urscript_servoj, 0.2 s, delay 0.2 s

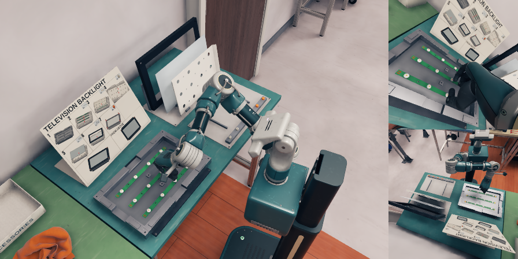R joints 121 11 -89 110 88 -101 111, 425 91 110, -2 -1 -100, 97 -26 -1, 10, tips 18 29 106, 18 65 108, 7 44 74, -10 40 66, -21 39 60. Torso joints 495. Base. Camera 29 692 1205, 27 -59 -76, -91 -42 -1
servoj([2.1192, 0.1963, -1.5615, 1.9217, 1.5332, -1.7551, 1.9288])
rq_move(228)
set_thumb([0.018, 0.029, 0.106])
set_index([0.018, 0.065, 0.108])
set_middle([0.007, 0.044, 0.074])
set_ring([-0.010, 0.040, 0.066])
set_little([-0.021, 0.039, 0.060])
set_torso([0.495])
set_base([0.000, 0.000, 0.0000])

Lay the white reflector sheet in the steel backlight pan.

servoj([2.1138, 0.1970, -1.5628, 1.9281, 1.5285, -1.7550, 1.9345])
rq_move(227)
set_thumb([0.017, 0.029, 0.106])
set_index([0.017, 0.064, 0.108])
set_middle([0.007, 0.044, 0.073])
set_ring([-0.010, 0.040, 0.065])
set_little([-0.021, 0.040, 0.059])
set_torso([0.538])
set_base([0.000, 0.000, 0.0001])
